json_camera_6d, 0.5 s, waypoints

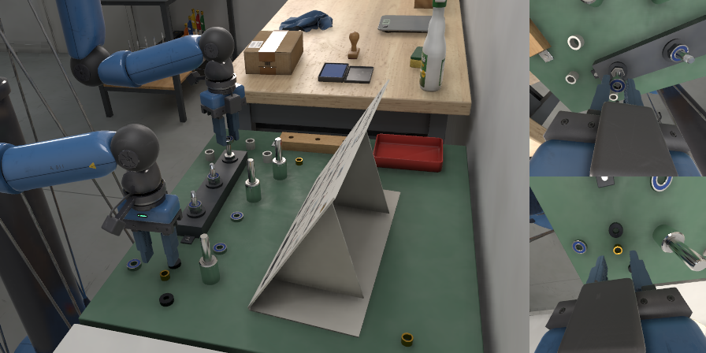R -190 142 938, 7 84 54, 97 8 -24, 40. L -88 -94 1228, 7 84 54, -74 40 -54, 27. Base. Camera 669, -7 -84 -54
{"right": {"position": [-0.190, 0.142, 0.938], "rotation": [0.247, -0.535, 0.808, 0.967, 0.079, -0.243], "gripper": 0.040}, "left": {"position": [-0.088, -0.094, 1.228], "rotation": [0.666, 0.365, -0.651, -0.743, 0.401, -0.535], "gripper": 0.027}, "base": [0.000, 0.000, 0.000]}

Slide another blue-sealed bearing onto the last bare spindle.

{"right": {"position": [-0.190, 0.142, 0.938], "rotation": [0.247, -0.535, 0.808, 0.967, 0.079, -0.243], "gripper": 0.040}, "left": {"position": [-0.088, -0.084, 1.235], "rotation": [0.666, 0.364, -0.651, -0.743, 0.402, -0.535], "gripper": 0.000}, "base": [0.000, 0.000, 0.000]}
